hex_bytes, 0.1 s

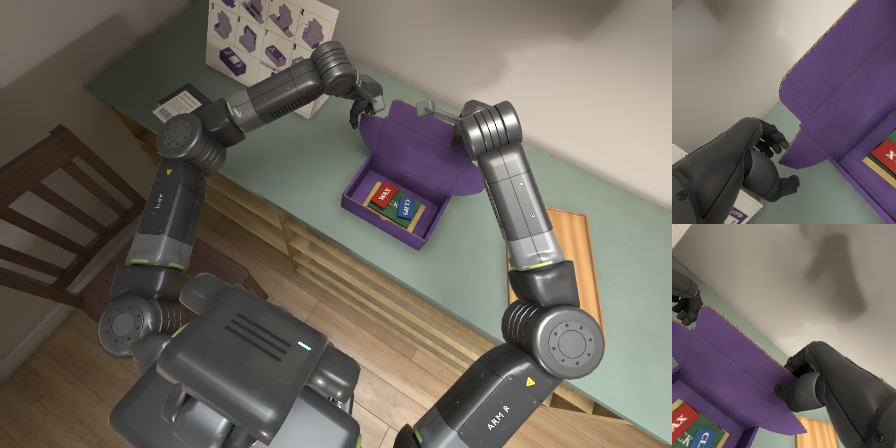R 287 546 446, 6 99 14, 41 -15 90, 0, tips 16 41 123, 21 53 125, 3 51 125, -12 49 122, -28 49 109. L 99 623 567, 0 100 0, -69 0 -72, 43, tips 15 -18 124, 21 -76 126, 4 -76 125, -12 -76 121, -27 -78 109. Base. Camera 1602, 5 91 40, 100 -5 0

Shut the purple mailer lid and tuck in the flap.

800800800800800800FFA8008008008008008008008008008008008008008008008038278028008008008F1800800800800800800800800800800800800800800800800800800
